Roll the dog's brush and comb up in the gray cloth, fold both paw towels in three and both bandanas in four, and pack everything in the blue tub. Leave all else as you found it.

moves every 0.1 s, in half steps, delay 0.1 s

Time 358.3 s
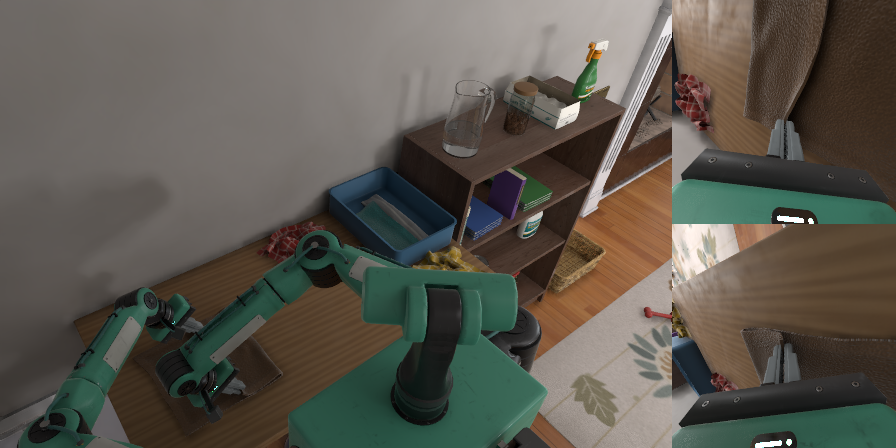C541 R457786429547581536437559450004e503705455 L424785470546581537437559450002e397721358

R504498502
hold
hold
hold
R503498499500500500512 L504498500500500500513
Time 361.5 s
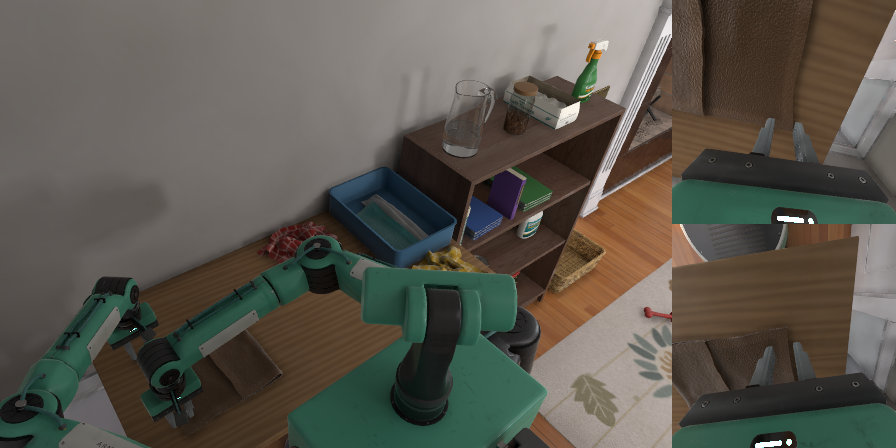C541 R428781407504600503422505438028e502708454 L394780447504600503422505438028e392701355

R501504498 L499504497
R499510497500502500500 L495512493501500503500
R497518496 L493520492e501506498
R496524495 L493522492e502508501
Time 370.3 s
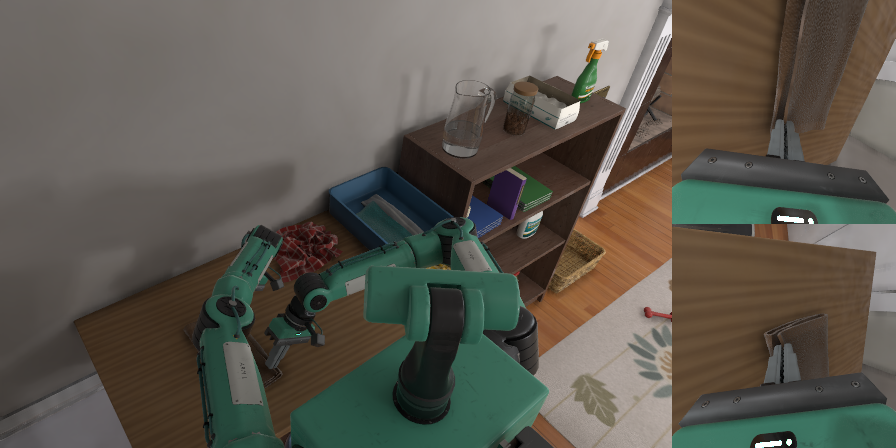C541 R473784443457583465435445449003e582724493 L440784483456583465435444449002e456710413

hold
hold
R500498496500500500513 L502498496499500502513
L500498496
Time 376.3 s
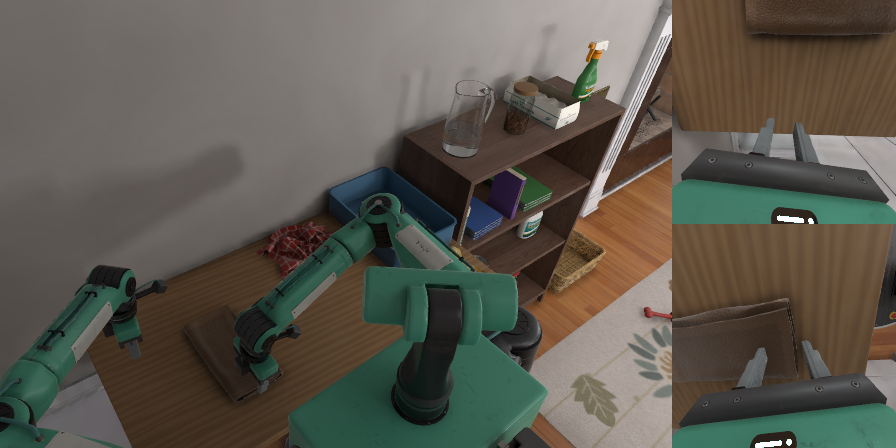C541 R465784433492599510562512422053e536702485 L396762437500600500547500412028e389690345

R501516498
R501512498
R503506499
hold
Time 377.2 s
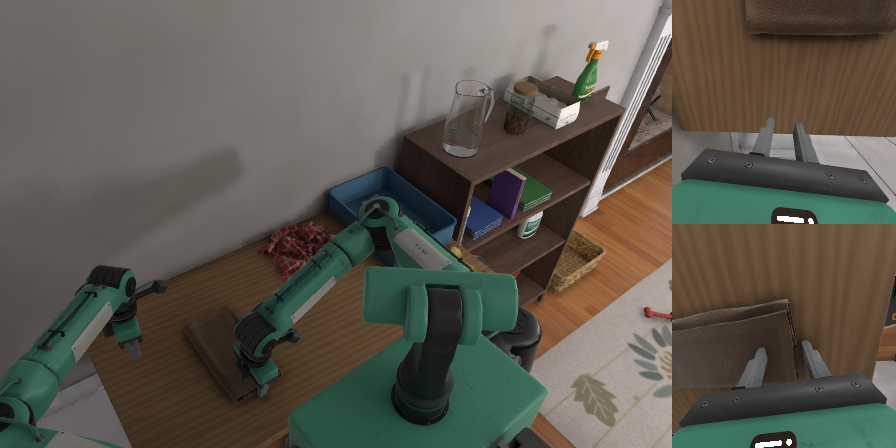C541 R464788433492599510562512422053e536705484 L396762437500600500547500412028e389690345

hold
R502502501
hold
R503502499
R502502501500500500496
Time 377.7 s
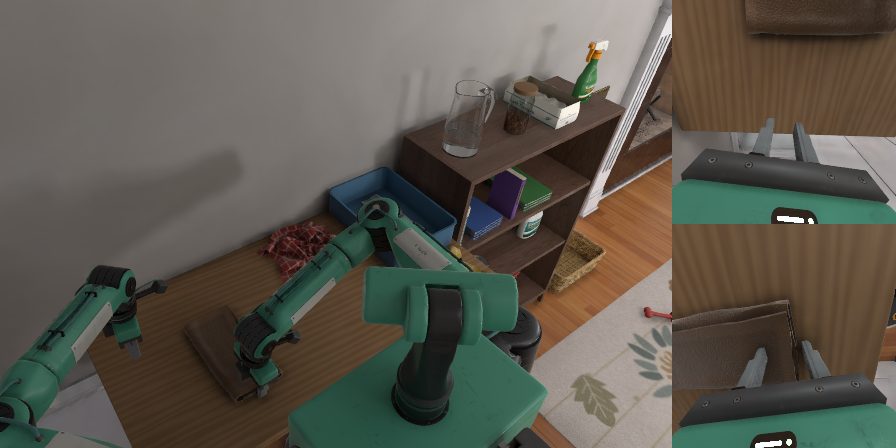C541 R464789433492599510562512422052e536705484 L396762437500600500547500412028e389690345

R501502503
R499502502500500500495
R499502502
R501502503500500500494
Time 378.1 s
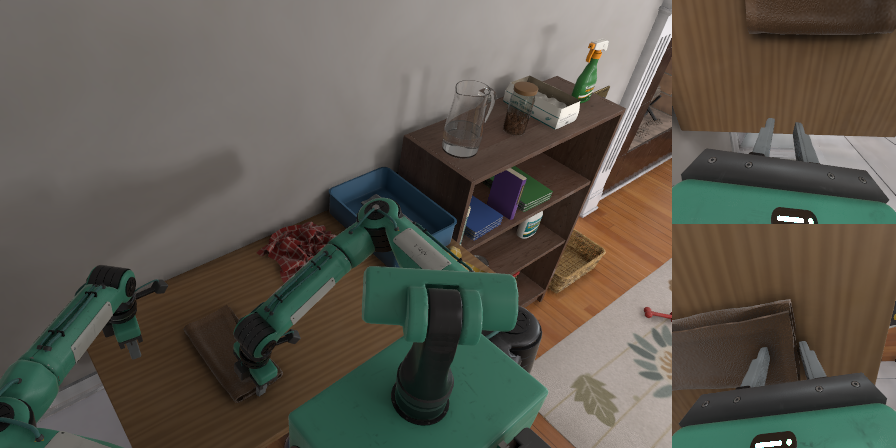C541 R464789434492599510562513422044e536705484 L396762437500600500547500412028e389690345

R500502504
R500504504498500499497
R500504504
R500502504500500500495
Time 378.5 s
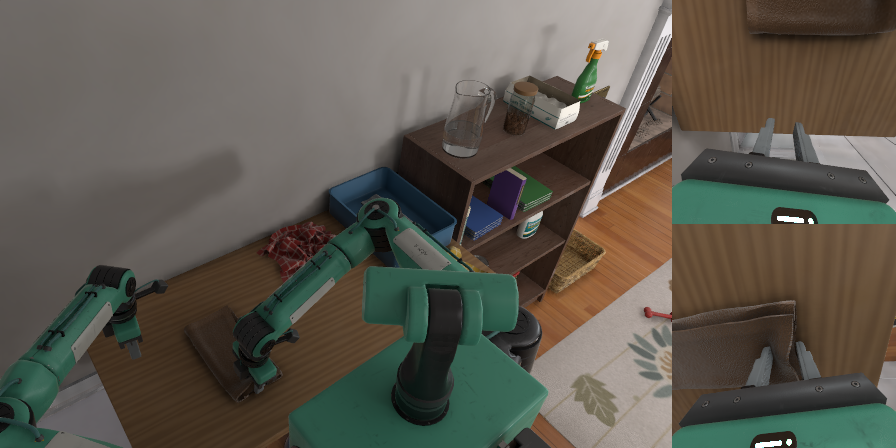C541 R463789434492599510562513422036e536705484 L396762436500600500547500412028e389690345

R497502505500500500500
R498504504498500499497
R500504504
R501502503500500500495
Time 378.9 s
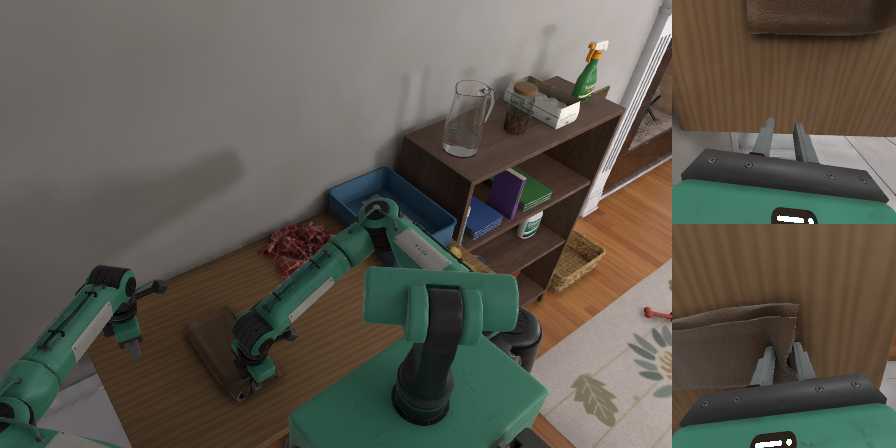C541 R463789435492599510562512422028e536705484 L396762437500600500547500412028e389690345

R500502504
R500504504500500500496
R498504504
R500502504500500500496
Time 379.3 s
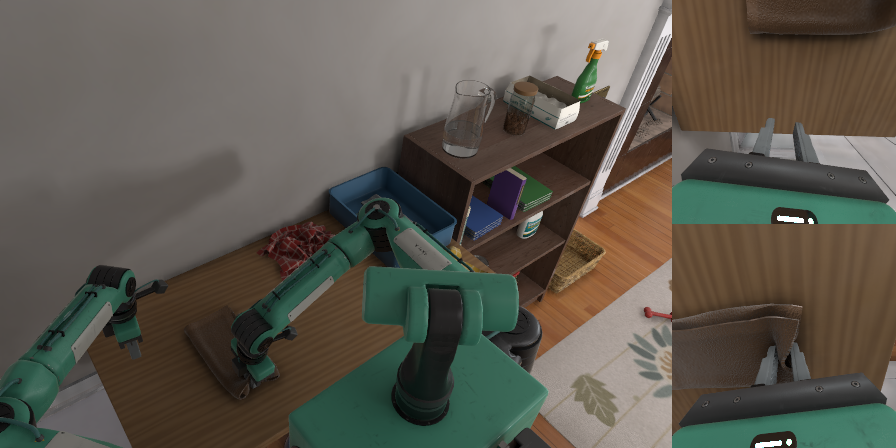C541 R462789436492599510562513422019e536705484 L396762437500600500547500412028e389690345

R499502506
R500504504498500499495
R498504504
R500502504500502500496
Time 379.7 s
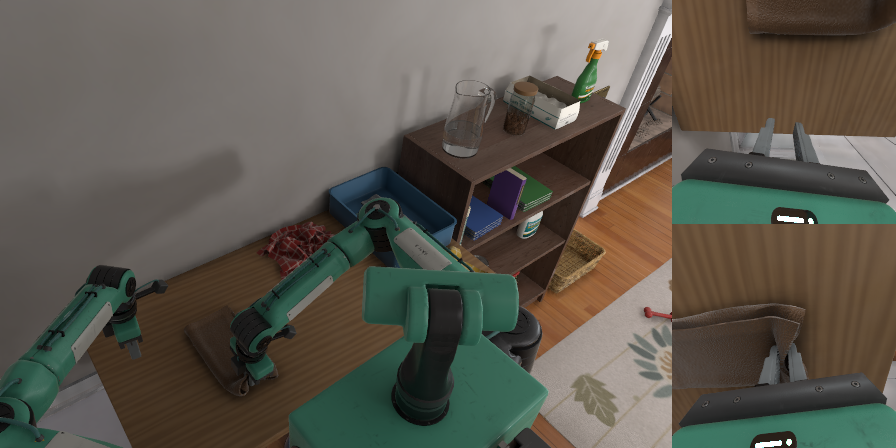C541 R462789437492599509562512423013e536705484 L396762437500600500547500412028e389690345

R499502506
R497504505 L503498499
R497504505
R500502504500500500495
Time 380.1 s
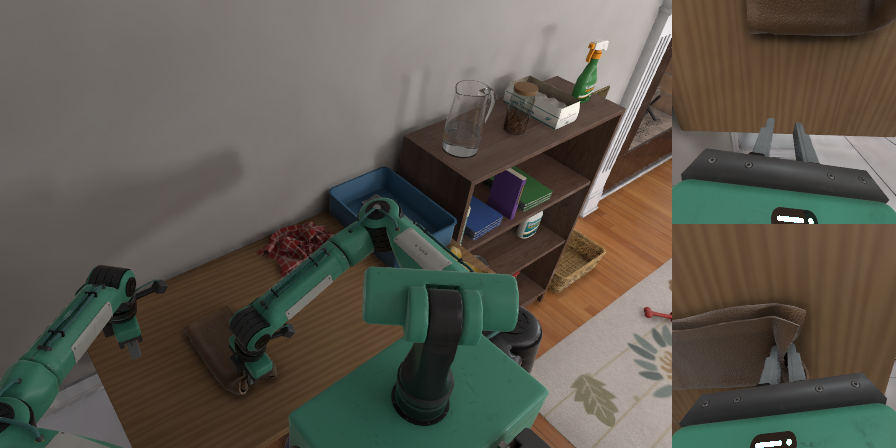C541 R461789437492599509561512422011e536705484 L397762436500600500547500412028e389690345

hold
R501502503500500500495
R501504503500500500495
hold
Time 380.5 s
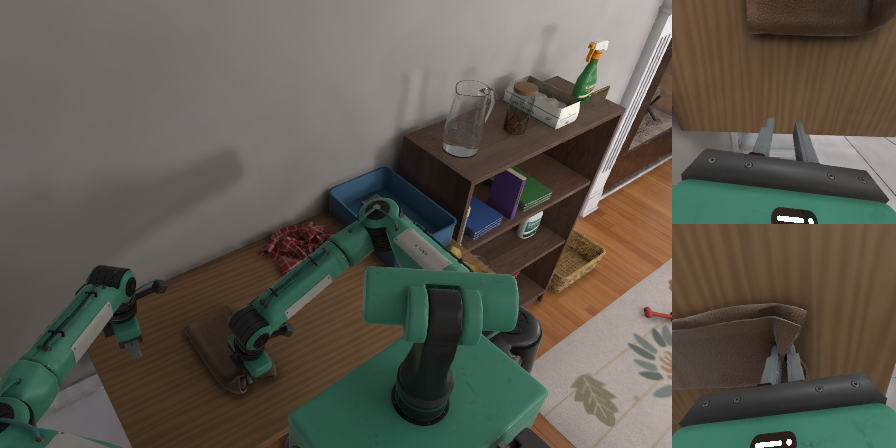C541 R461789438492599509562512422009e536705484 L397762436500600500547500412028e389690345

R502502501
hold
hold
R502504501
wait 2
R501490503502500501500
R500478504505500503500
R496462507507500504500
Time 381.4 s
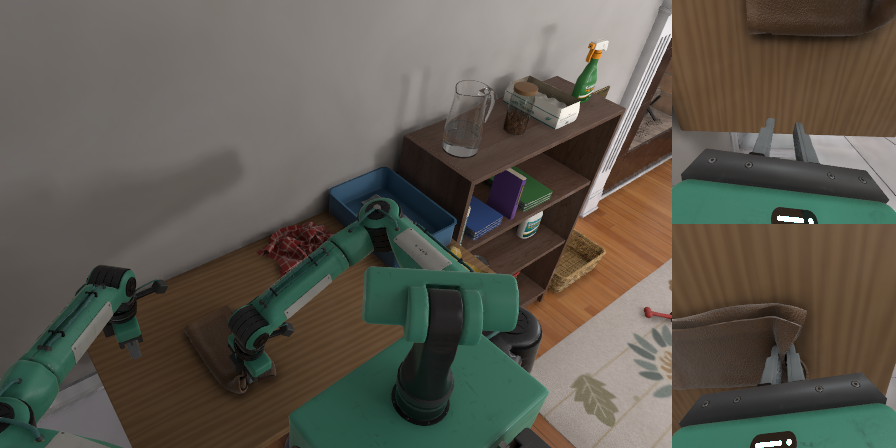C541 R460788438492599509562512422009e536705484 L397762436500600500547500412028e389690345

R495448509508500506500
R495438511510500507500
R494438512510500507500
R490438515508500506500e502460501 Le502500505
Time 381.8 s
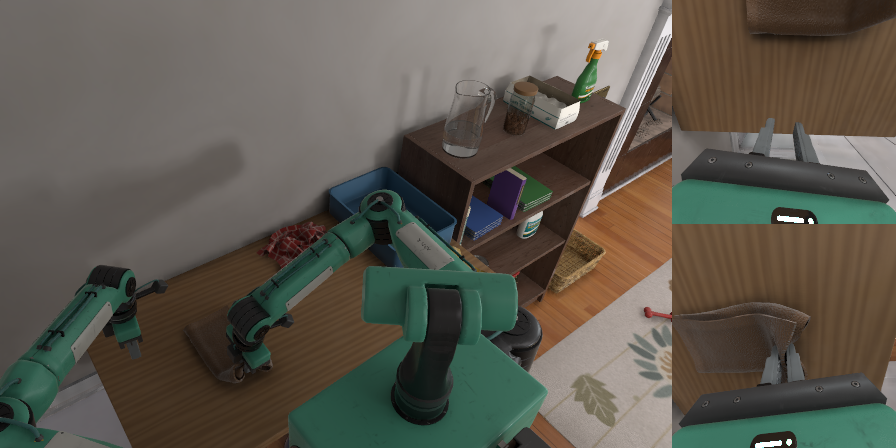C541 R459779440489598515561518423009e537699485 L397762436500600500547500412028e389690345

R491440518508500506500e504458502
R490438520508500506500 Le501506503
R487440520508500506500
R484440523509500505500
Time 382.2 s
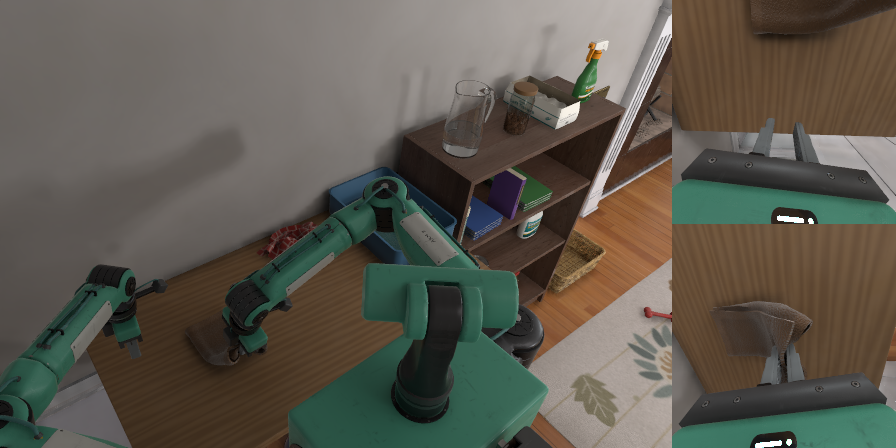C541 R457767443485597519561524424009e538691486 L396762437500600500547500412028e389690345

R482436527509500505500e500460496
R484440528508500506500e504462497
R484442528508500506500
R484440528508500506500
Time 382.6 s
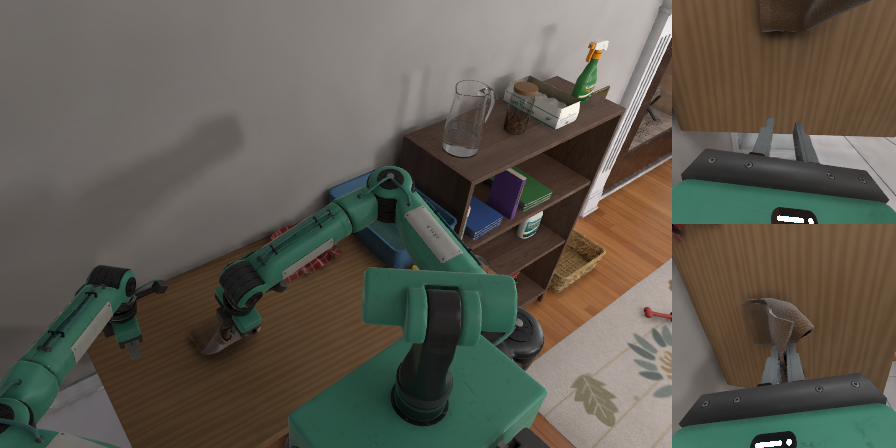C541 R452753449481595524559531426009e539683485 L397762436500600500547500412028e389691345

R485440528506500505500
R486440531506500505500
R486440531
R488440532504500505500
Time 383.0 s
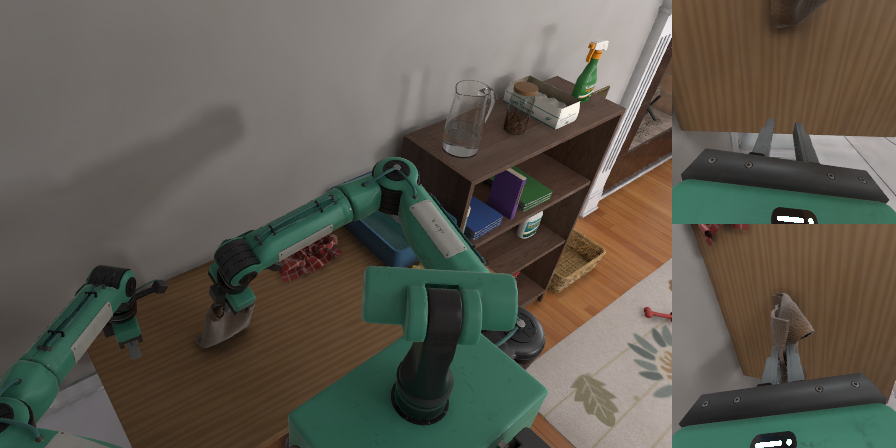C541 R448741455478593528558536427009e540677485 L397762436500600500547500412028e389690345

R489438535506502505500e508474497
R492440537506502505500e509470496
R492442537505500503500
R493446539505500503500
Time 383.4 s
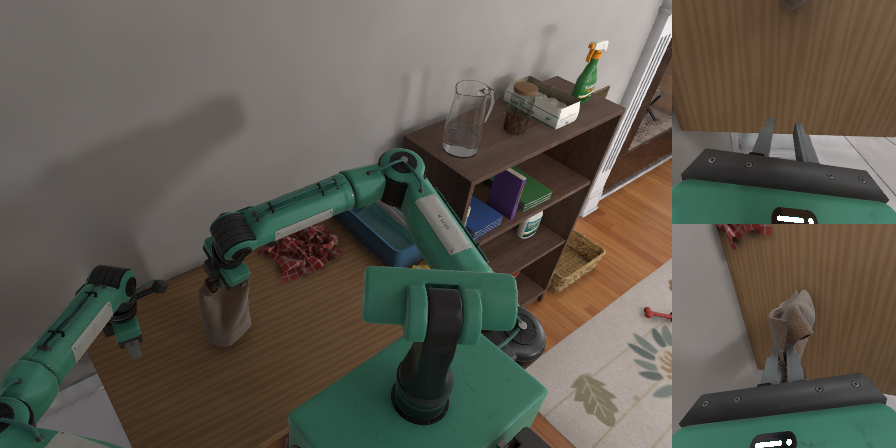C541 R445729462476592531557539428009e542671485 L397762437500600500547500412028e389691345

R495450540504500505500
R499458542504500505500
R500462543
R507462548504500502500
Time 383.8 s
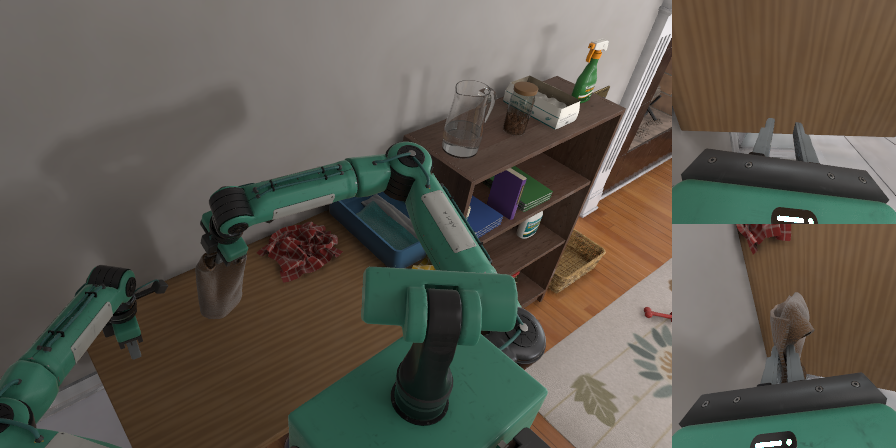C541 R444719471474591533556542429009e545668485 L397762437500600500547500412028e389691345

R515464555
R523466561e531492509
R530468565e535494511
R533470567e537498512
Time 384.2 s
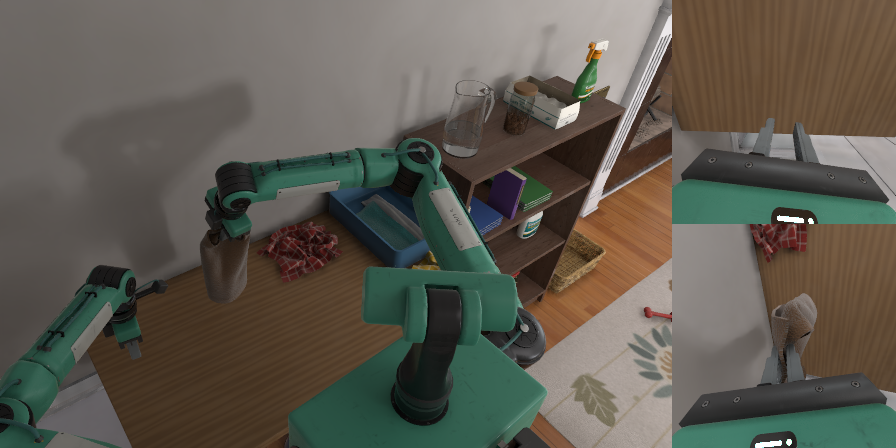C541 R446712483474590534556543429009e550666486 L397762436500600500547500412028e389691345

R536474570e539500511
R540478570
R541480568
R540484566
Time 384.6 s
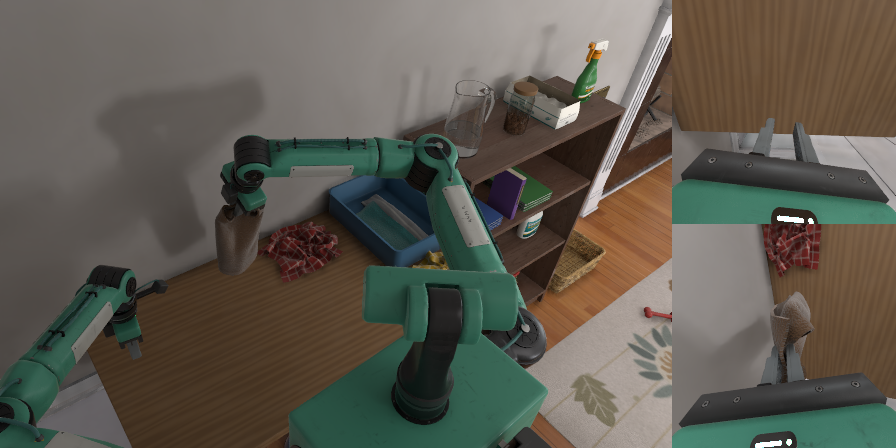C541 R453707497474590534556543429009e559665489 L397762437500600500547500412028e389691345

R540488561
R541490559
R542492558
R544494559e533506506
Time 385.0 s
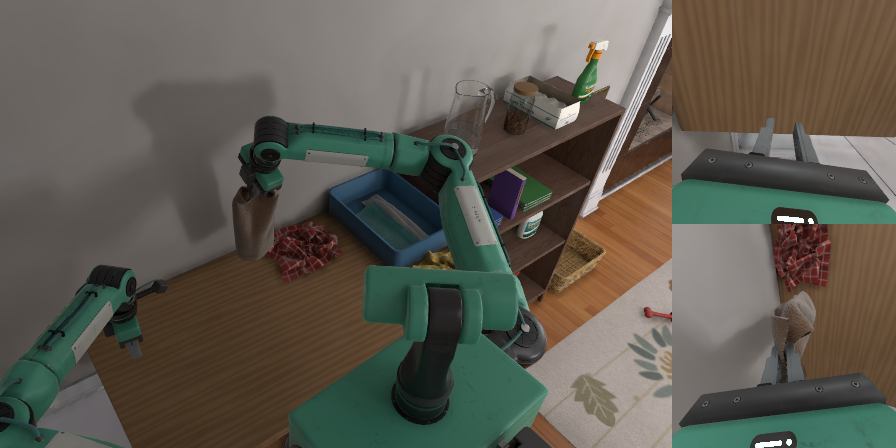C541 R460704510474591534556543429009e567667491 L397762437500600500547500412028e389690345

R546494560e531504505
R548494556e531508505
R547496553e531512505
R537496542e521508504
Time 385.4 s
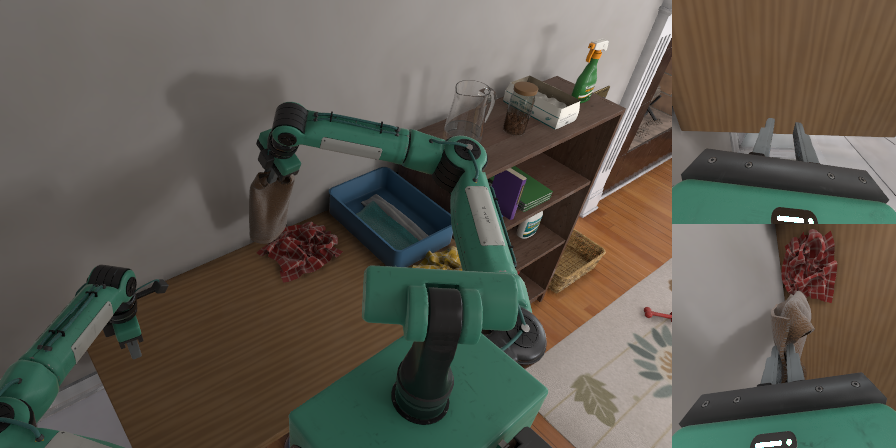C541 R470703524474591533556542429009e575668493 L397762437500600500547500412028e389691345

R526496524
R513498509
hold
hold
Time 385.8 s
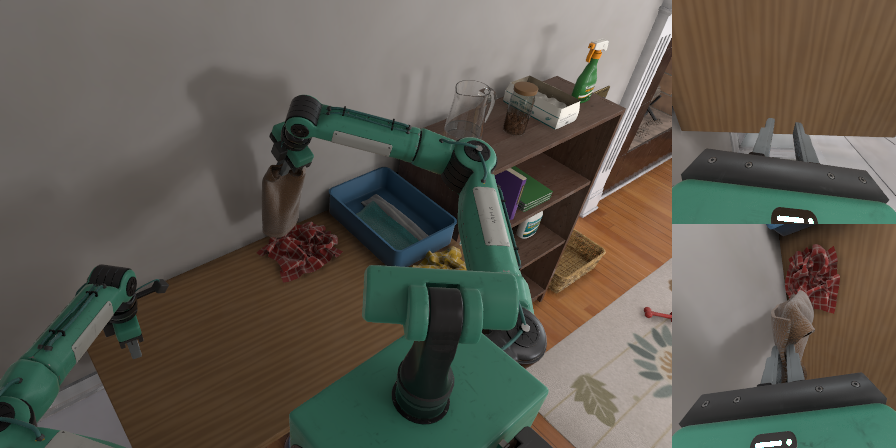C541 R476704531474590534556543429009e580670493 L397762437500600500547500412028e389690345

hold
hold
hold
R499496497
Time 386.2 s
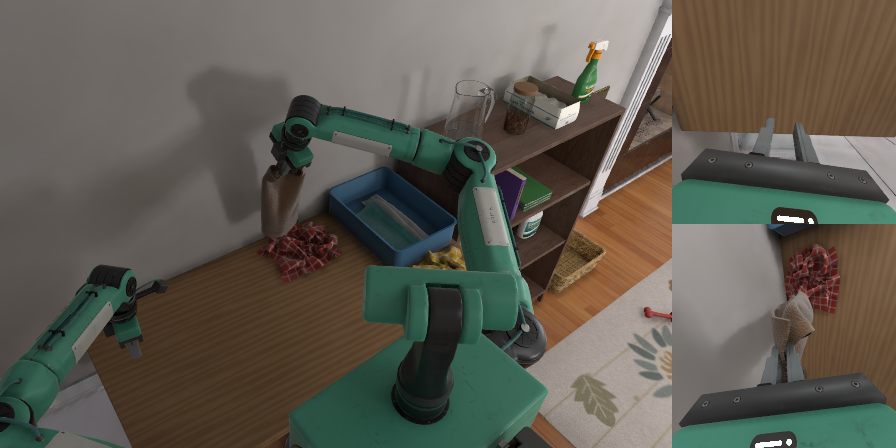C541 R475704530474590534556543429009e580670493 L397762437500600500547500412028e389690345

hold
hold
hold
hold
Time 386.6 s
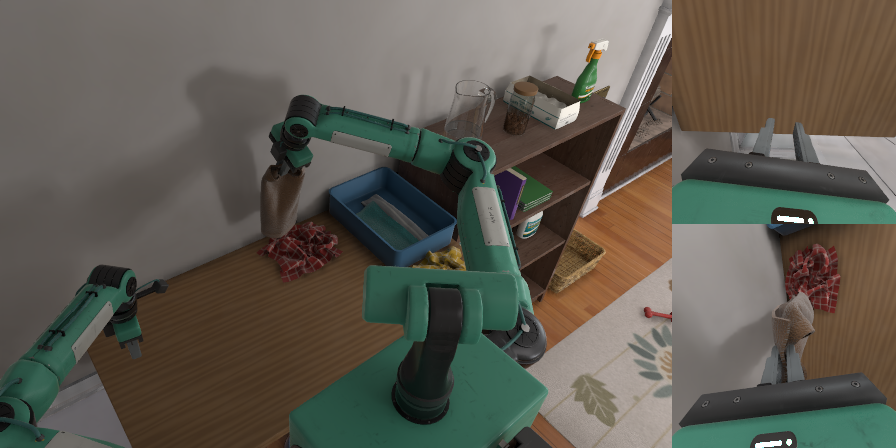C541 R475703530474590534556543429009e579669493 L397762437500600500547500412028e389690345

B500499500
B500492500
B500479500
B500464500
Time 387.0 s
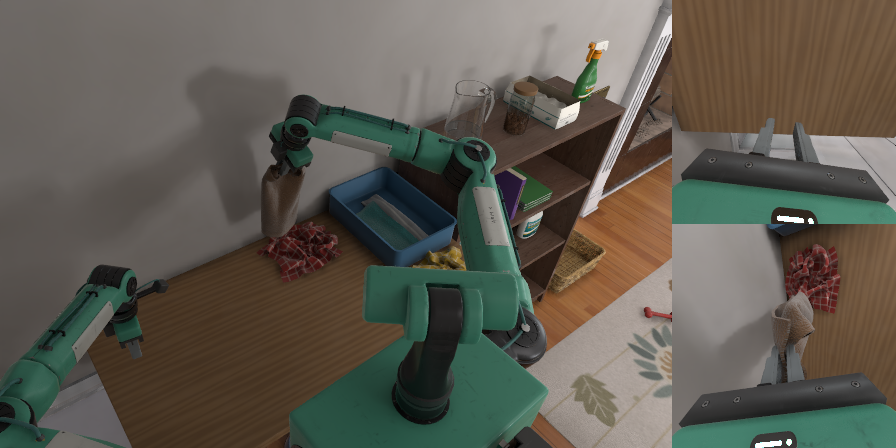C541 R475703531474590534556543429009e580669494 L397762437500600500547500412028e390690346

B500452500
B500443500
B500440500
B500441500
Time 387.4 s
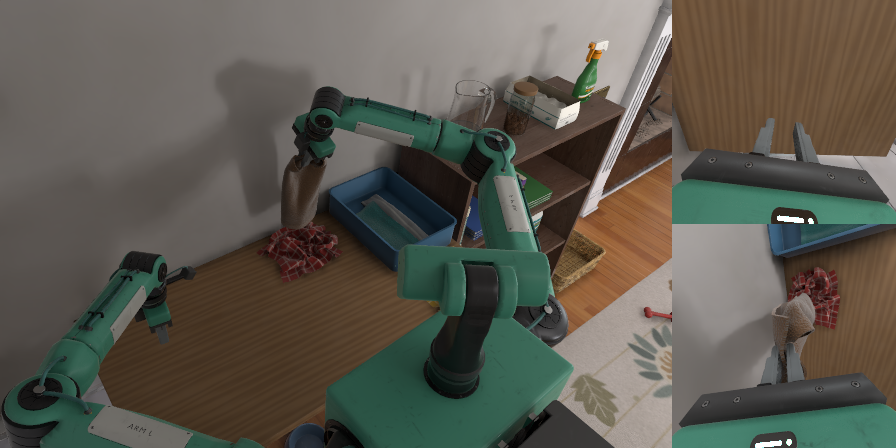C541 R491703543474590534556543429009e595670506 L413762449500600500547500412028e405690358

B500447500
B500457500
B500470499
B500485499
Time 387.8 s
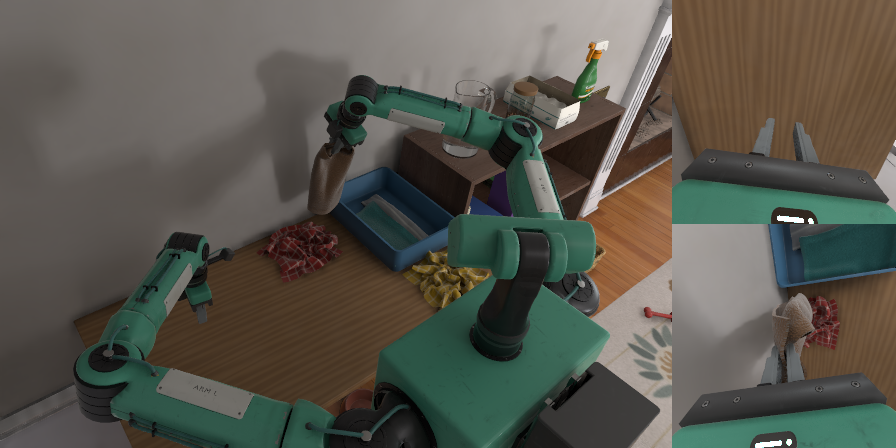C541 R509704557474590533556543429009e612669519 L430762463500600499547500412028e422690371

hold
hold
R498496495
hold
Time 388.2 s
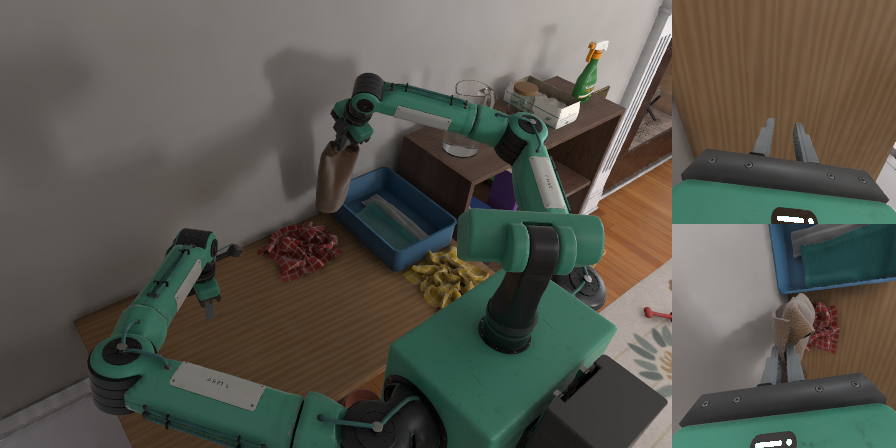C541 R511703559474590534556543429009e615669522 L432762465500600500547500412028e425691374

hold
hold
hold
hold
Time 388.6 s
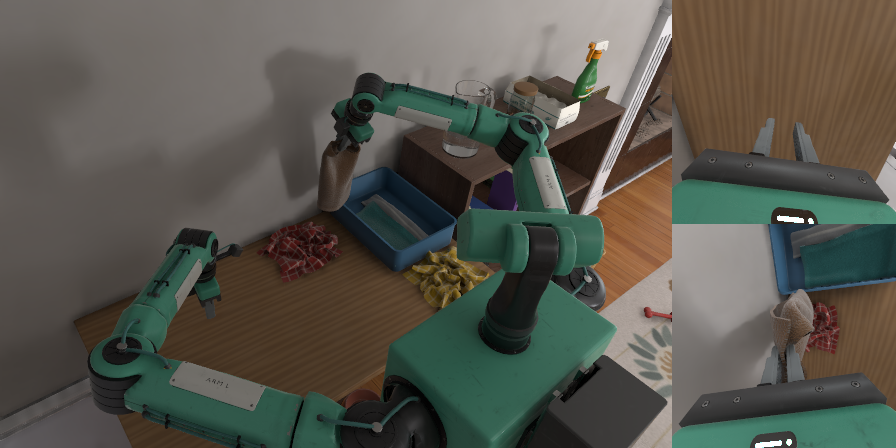C541 R512703559474590534556543429009e616669522 L433762466500600500547500412028e425690374

hold
hold
hold
hold
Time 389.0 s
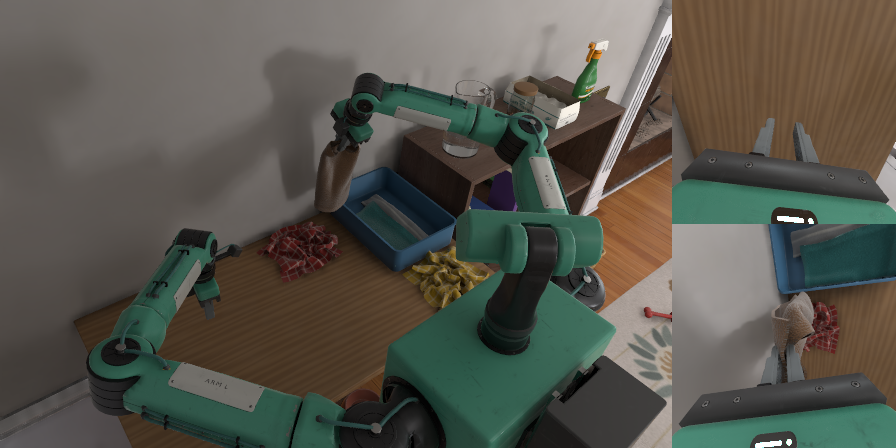C541 R511703559474590534556543429009e615669522 L433762465500600500547500412028e425690374

hold
R511498510
R521498524
R534500542502498501500
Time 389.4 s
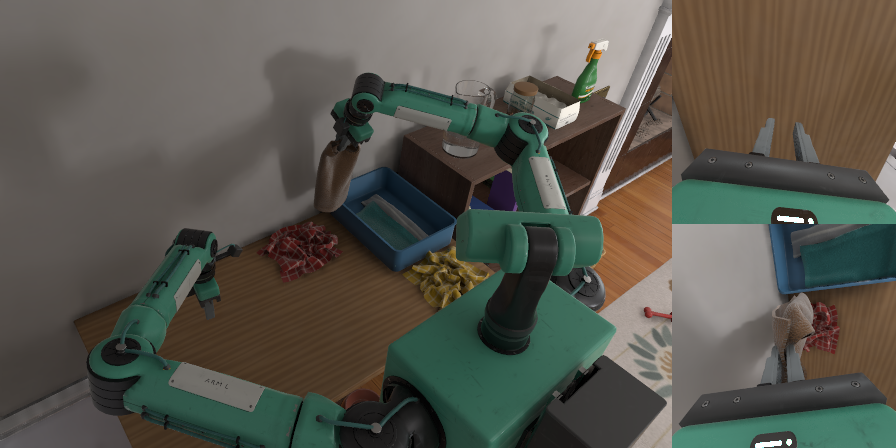C541 R512703560474590534556543429009e616670522 L433762465500600500547500412028e425690374

R542500553502496501500
R543502556
R541502552503498499500
R535504550503496499500e505506503
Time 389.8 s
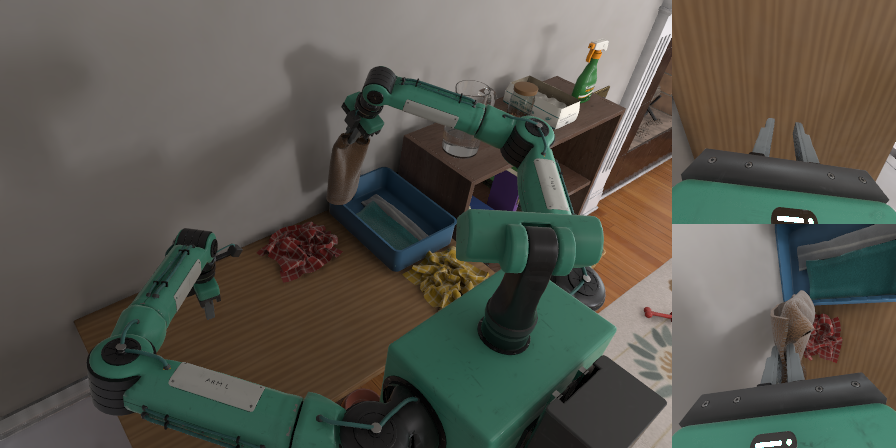C541 R519704570473590533558543430009e620672523 L433762465500600500547500412028e425690374

R532504548503496499500e501506503
R533510546503494499500e500510504
R532516543504494497500e501512503
R523520534504494497500
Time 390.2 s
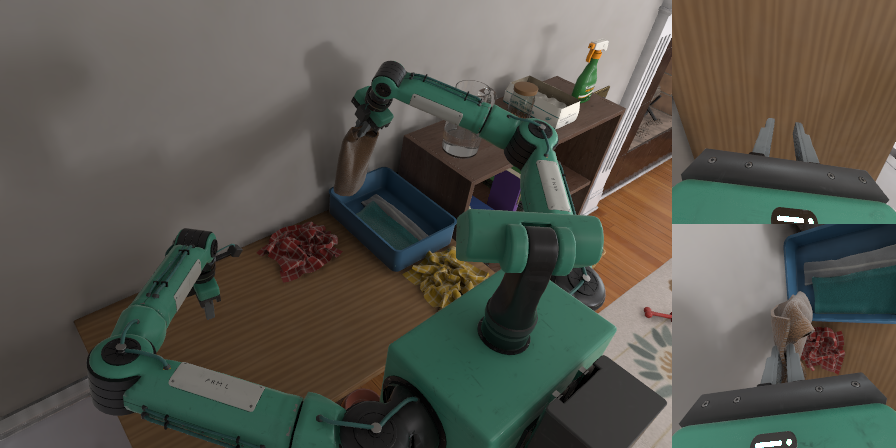C541 R526706581474591533560542432009e623674523 L433762465500600500547500412028e425690374

R512524524
R503530515503496499500
R501534507
R499540502
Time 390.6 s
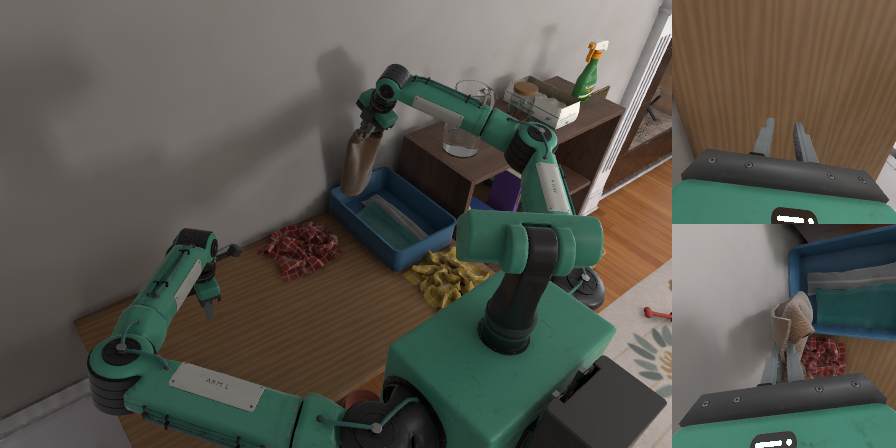C541 R529712588474591533563542435009e623677523 L433762466500600500547500412028e425691374

R499544502502496501500
R499536502
R501524498
R500508496
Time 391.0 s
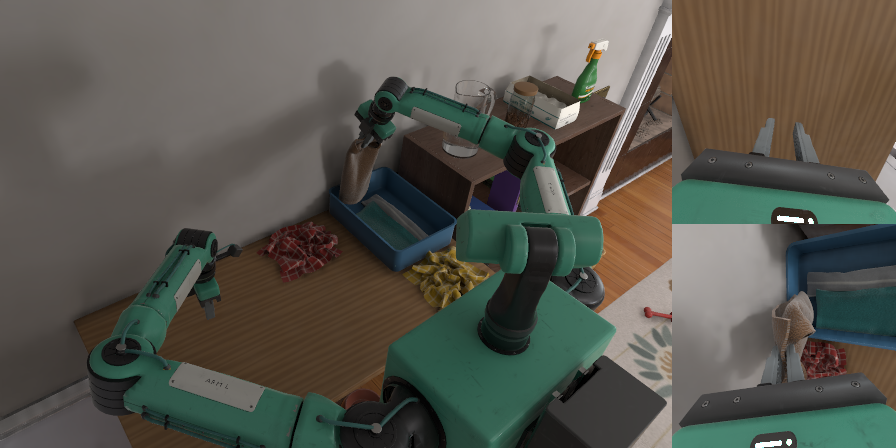C541 R529720589474591533564542436009e624681524 L433762465500600500547500412028e425691374

hold
R501498498
R501498498
hold
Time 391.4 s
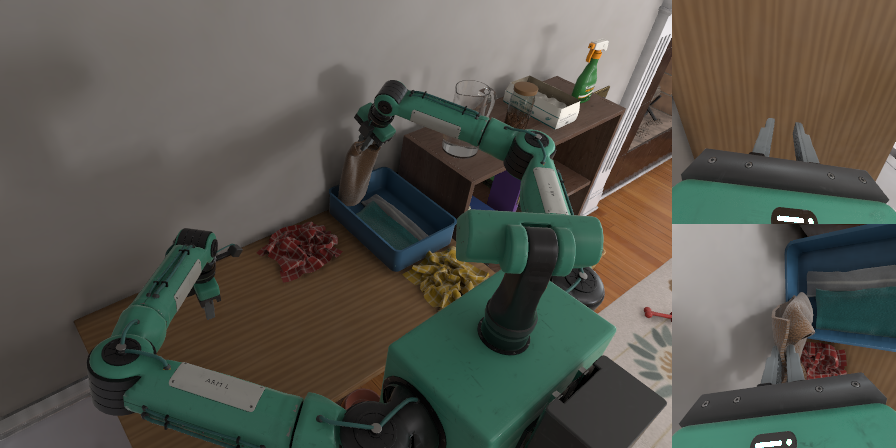C541 R529722589473590533564542436009e624682524 L433762465500600500547500412028e425691374

hold
hold
hold
R501504498
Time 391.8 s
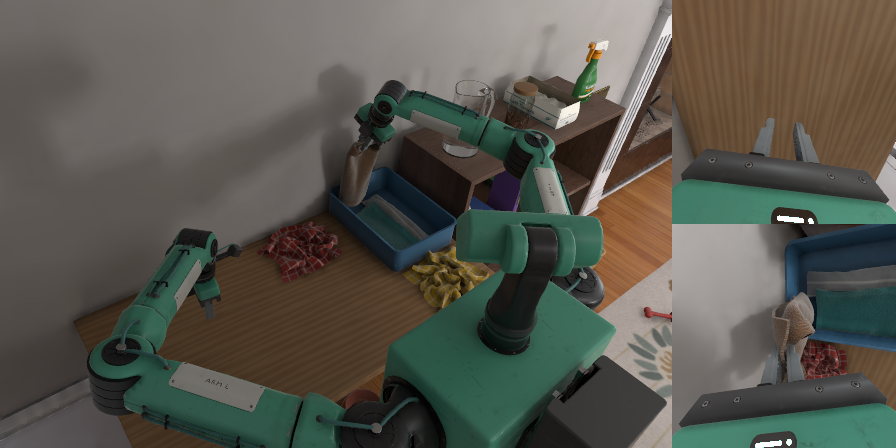C541 R529722589473590533564542436009e624682524 L433762465500600500547500412028e425691374

R503512499501500498500
R504522500500502500500e492504503
R503528499
R503530499501502503500
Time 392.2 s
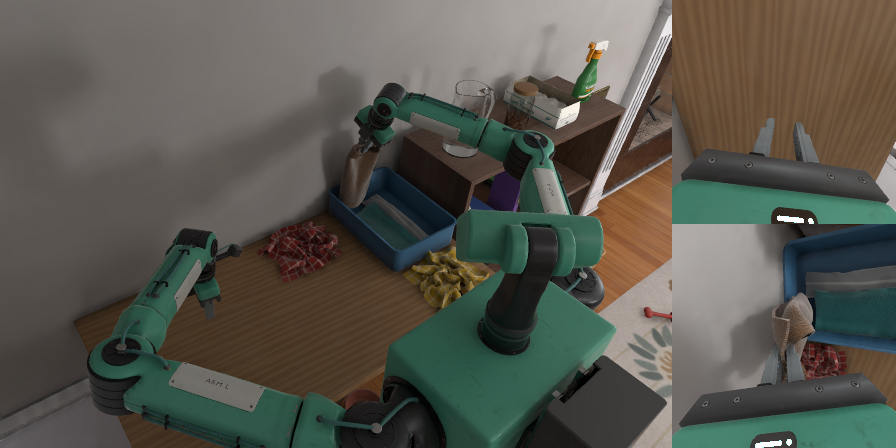C541 R529725589474591533564542435009e624682524 L433762465500600500547500412028e425691374

R505532498
R509530491501502503500
R515530480503502504500
R521528473504502502500
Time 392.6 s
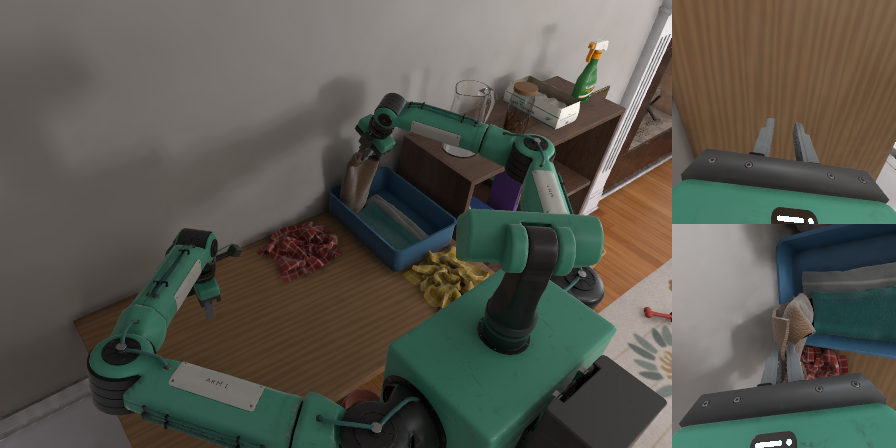C541 R530732589473590533562542434009e626685525 L433762466500600500547500412028e425690374

R526528466503502504500
R526532466
R525534468501502503500
R523536469e524510497
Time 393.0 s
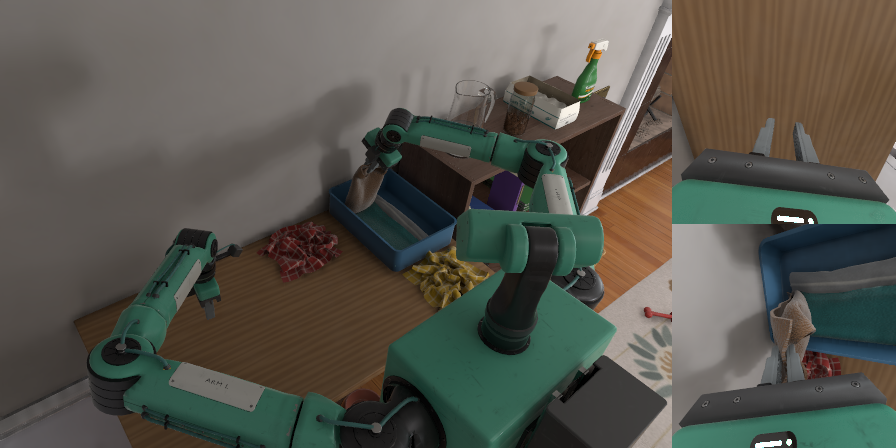C541 R535739583472589535560545434009e635689524 L433762465500600500547500412028e425690374

R524538467499504502500
R525538465
R526540466497502501500
R526540466497502501500
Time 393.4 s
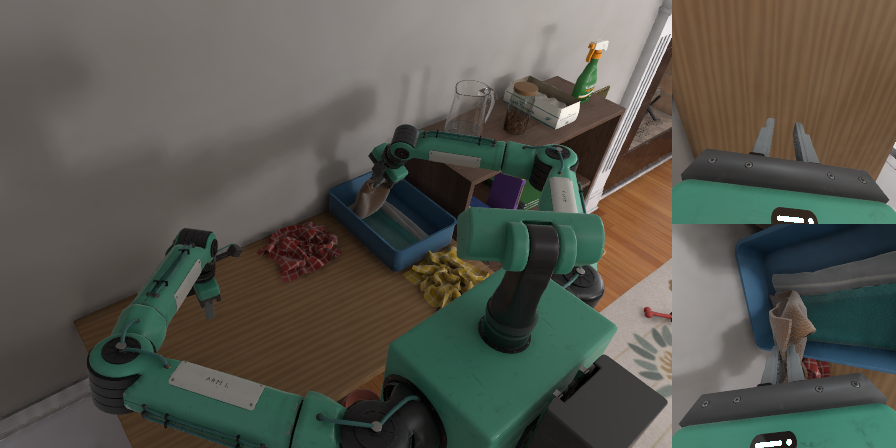C541 R540748576472589535558545432009e642691523 L433762465500600500547500412028e425690374

R526540466499504502500
R524540467500504500500
R524540467498504499500
R523538469496502498500
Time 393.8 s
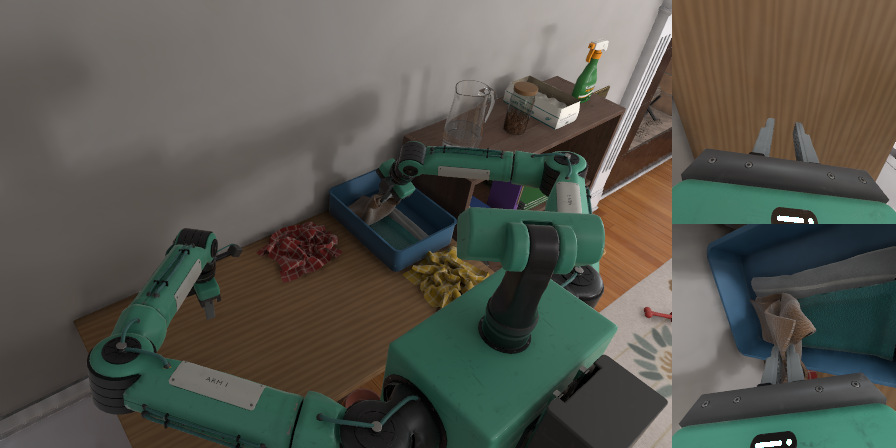C541 R546757570473590535557544430009e648694521 L433762465500600500547500412028e425690374

R524538467494502499500
R524540467493504496500e507504499
R524540467493504496500
R520536470493504496500
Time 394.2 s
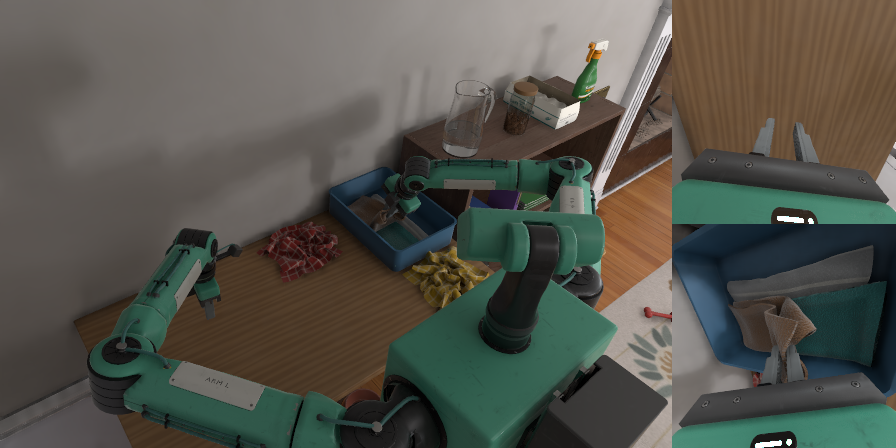C541 R551766563475592532556540428009e652696520 L433762466500600500547500412028e425690374

R520534470493504496500
R519534472491502495500
R517532475491502495500
R515528479492502494500
